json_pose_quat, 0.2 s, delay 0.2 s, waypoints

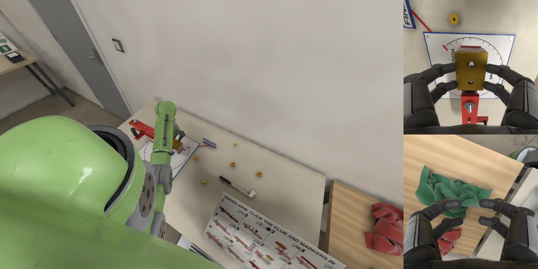R 226 -644 195, 0 0 -100, -31 95 0, 28, tips 18 -22 130, 18 22 130, -18 22 130, -18 -22 130. L 427 421 161, -2 -1 -100, -100 2 2, 47, tips 18 31 135, 18 -31 134, -18 -31 134, -18 31 134. Base. Camera 97 37 868, 52 31 -79, 51 -86 0
{"right": {"position": [0.226, -0.644, 0.195], "rotation": [0.001, -0.159, 0.987, 0.001], "gripper": 0.028, "thumb": [0.018, -0.022, 0.130], "index": [0.018, 0.022, 0.130], "middle": [-0.018, 0.022, 0.130], "ring": [-0.018, -0.022, 0.130]}, "left": {"position": [0.427, 0.421, 0.161], "rotation": [0.011, 0.701, -0.713, -0.005], "gripper": 0.047, "thumb": [0.018, 0.031, 0.135], "index": [0.018, -0.031, 0.134], "middle": [-0.018, -0.031, 0.134], "ring": [-0.018, 0.031, 0.134]}, "base": [0.000, 0.000, 0.000]}

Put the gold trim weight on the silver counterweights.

{"right": {"position": [0.226, -0.645, 0.195], "rotation": [-0.001, -0.163, 0.987, 0.002], "index": [0.018, 0.023, 0.131], "middle": [-0.018, 0.022, 0.131], "ring": [-0.018, -0.022, 0.131]}, "left": {"position": [0.427, 0.420, 0.156], "rotation": [0.008, 0.701, -0.713, -0.004], "gripper": 0.033, "thumb": [0.019, 0.012, 0.127], "index": [0.018, -0.001, 0.119], "middle": [-0.018, -0.001, 0.121], "ring": [-0.017, 0.001, 0.116]}, "base": [0.000, 0.001, 0.000]}
